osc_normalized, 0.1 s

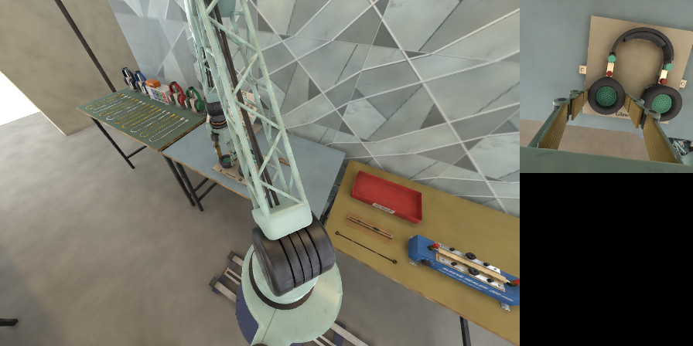R 581 -398 66, 0 0 -100, -100 0 0, 91. Base. Camera 20 143 792, 34 -57 -75, -86 -52 0

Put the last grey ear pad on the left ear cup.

[0.000, 0.000, 0.000, 0.000, 0.000, 0.000, -0.20, 0.000, 0.000, 0.000]
